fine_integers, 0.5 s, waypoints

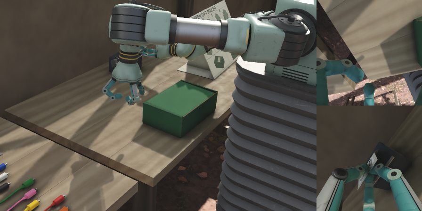R 787 -231 901, 98 9 -20, -20 -2 -98, 0, tips 0 -9 146, 5 2 146, -6 3 146. L 497 261 918, -1 13 -99, 12 -98 -13, 83, tips 0 111 126, 16 -9 108, -16 -10 108. Base. Camera -217 1151 1539, 48 -74 -48, -82 -57 5
78740,-23055,90088,-14092,12838,-10498,0,0,-900,14602,526,246,14577,-575,283,14550,49685,26110,91806,-30015,-1778,81,8345,0,11139,12636,1632,-950,10812,-1624,-969,10828,0,0,0

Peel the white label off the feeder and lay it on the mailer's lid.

78535,-23072,93981,-14113,12845,-10476,80,0,282,13902,-938,-561,13560,827,-468,13547,49735,26124,91769,-30013,-1777,95,8381,0,11122,12700,1644,-971,10831,-1656,-941,10821,25,-3,1
